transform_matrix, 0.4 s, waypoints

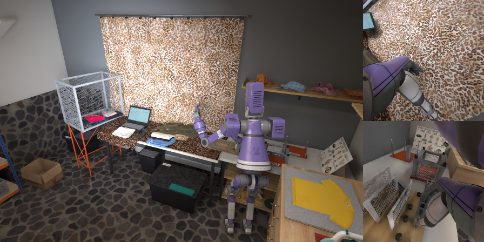R 356 21 125, 33 -15 -93, -40 -92 0, 40, tips 15 19 124, 24 74 125, 6 74 125, -10 40 66. L 560 412 458, 67 -74 -2, -74 -67 0, 96, tips 15 12 123, 21 -106 124, 4 -106 125, -13 -107 122. Base. Camera -1641 557 1340, 90 4 -43, 4 -100 1
right matrix: 0.855 -0.402 0.327 0.356 -0.375 -0.916 -0.145 0.021 0.358 0.002 -0.934 0.125; gripper: 0.040; thumb: 0.015 0.019 0.124; index: 0.024 0.074 0.125; middle: 0.006 0.074 0.125; ring: -0.010 0.040 0.066
left matrix: 0.013 -0.744 0.668 0.560 -0.011 -0.668 -0.744 0.412 1.000 0.002 -0.017 0.458; gripper: 0.096; thumb: 0.015 0.012 0.123; index: 0.021 -0.106 0.124; middle: 0.004 -0.106 0.125; ring: -0.013 -0.107 0.122
base: 0.000 0.000 0.000

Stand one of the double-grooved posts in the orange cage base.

right matrix: 0.855 -0.401 0.329 0.356 -0.374 -0.916 -0.144 0.021 0.359 -0.001 -0.933 0.116; thumb: 0.015 0.020 0.124; middle: 0.007 0.073 0.125; ring: -0.010 0.041 0.065
left matrix: 0.012 -0.744 0.668 0.560 -0.010 -0.669 -0.744 0.412 1.000 0.002 -0.016 0.458
